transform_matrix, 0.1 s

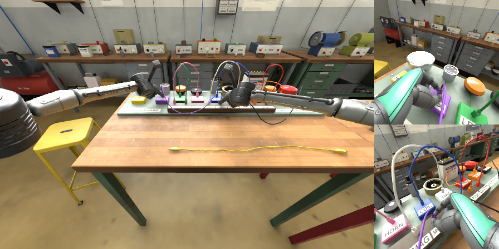R 730 -170 923, 56 43 -70, 61 -79 0, 0, tips 14 38 124, 16 58 125, 7 45 63, -10 43 56, -22 42 51. L 809 141 920, 51 -49 -71, -71 -71 -2, 0, tips 14 -36 124, 18 -56 126, 7 -45 63, -10 -43 56, -22 -42 51. Base. Head 0 27. Camera 183 0 1224, 77 0 -63, 0 -100 0
right matrix: 0.555 0.610 0.565 0.730 0.430 -0.792 0.433 -0.170 0.712 0.003 -0.702 0.923; gripper: 0.000; thumb: 0.014 0.038 0.124; index: 0.016 0.058 0.125; middle: 0.007 0.045 0.063; ring: -0.010 0.043 0.056; little: -0.022 0.042 0.051
left matrix: 0.490 -0.709 0.507 0.809 -0.515 -0.705 -0.487 0.141 0.703 -0.022 -0.711 0.920; gripper: 0.000; thumb: 0.014 -0.036 0.124; index: 0.018 -0.056 0.126; middle: 0.007 -0.045 0.063; ring: -0.010 -0.043 0.056; little: -0.022 -0.042 0.051
base: 0.000 0.000 0.000
head: 0.001 0.471

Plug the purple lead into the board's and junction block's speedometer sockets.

right matrix: 0.565 0.610 0.555 0.734 0.432 -0.792 0.431 -0.170 0.703 -0.004 -0.711 0.913; thumb: 0.017 0.061 0.114; index: 0.021 0.035 0.114; ring: -0.011 0.043 0.057; little: -0.022 0.042 0.052
left matrix: 0.499 -0.707 0.501 0.813 -0.517 -0.707 -0.483 0.141 0.696 -0.019 -0.718 0.910; thumb: 0.017 -0.062 0.113; index: 0.020 -0.030 0.114; middle: 0.007 -0.045 0.062; ring: -0.010 -0.043 0.057
